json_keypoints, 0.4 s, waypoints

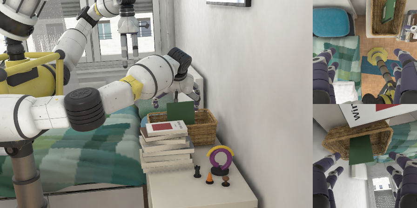R 692 335 257, -20 65 -73, -98 -20 9, 172, tips 29 -99 234, 29 99 235, -29 99 235, -29 -99 235. L 402 516 431, 0 0 -100, 33 -94 0, 202, tips 29 117 235, 29 -117 234, -29 -117 234, -29 117 234. Camera 1059 -1249 763, -27 91 -30, 96 27 -6
{"right": {"points": [715.7, 257.1, 344.6, 785.5, 354.3, 248.3, 598.4, 316.1, 264.9], "thumb": [29.5, -98.7, 234.4], "index": [29.5, 98.6, 234.8], "middle": [-29.5, 98.6, 234.8], "ring": [-29.5, -98.6, 234.8]}, "left": {"points": [401.9, 515.9, 550.5, 438.3, 411.7, 430.1, 365.4, 621.1, 431.0], "thumb": [29.5, 116.9, 234.5], "index": [29.5, -116.9, 234.5], "middle": [-29.5, -116.9, 234.5], "ring": [-29.5, 116.9, 234.5]}}

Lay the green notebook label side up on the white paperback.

{"right": {"points": [739.9, 306.0, 298.7, 797.2, 423.9, 218.3, 617.9, 354.6, 218.7], "thumb": [29.5, -98.9, 234.4], "index": [29.5, 99.0, 234.8], "middle": [-29.5, 99.0, 234.8], "ring": [-29.5, -99.0, 234.8]}, "left": {"points": [401.8, 516.7, 550.4, 438.3, 412.0, 430.4, 365.3, 621.4, 430.4]}}
